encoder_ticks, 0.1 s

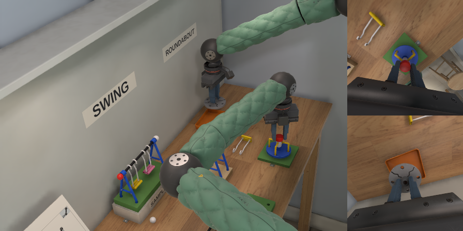R joints -49 136 29 88 122 -64 20, 846 -478 121, 0 0 -100, -1 100 0, 20. L joints 88 -12 -88 89 87 -92 -134, 544 -409 84, 0 0 -100, -82 -58 0, 27. Torso joints 548. Base. Camera 115 689 980, 52 -64 -56, -81 -58 -10
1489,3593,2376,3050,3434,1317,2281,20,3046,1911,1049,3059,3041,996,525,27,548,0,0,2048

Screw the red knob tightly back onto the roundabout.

1491,3592,2376,3050,3435,1314,2280,13,3061,1911,1041,3059,3054,1007,529,17,544,0,0,2048
